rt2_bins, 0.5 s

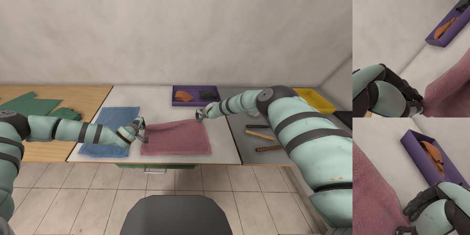R 617 -151 834, 0 0 -100, 95 30 0, 18, tips 12 23 104, 18 53 105, 3 53 105. L 507 186 907, 36 -2 -93, -93 5 -36, 0, tips 12 -32 105, 18 -43 106, 4 -41 105. Base. Head 0 45. Camera 106 1 1437, 66 0 -75, 0 -100 0

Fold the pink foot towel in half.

0 124 127 128 128 128 128 245 128 132 128 128 123 128 128 122 128 128 128 128 128 128 128 255 128 128 128 128 128 128 128 128 128 128 128 128 128 128
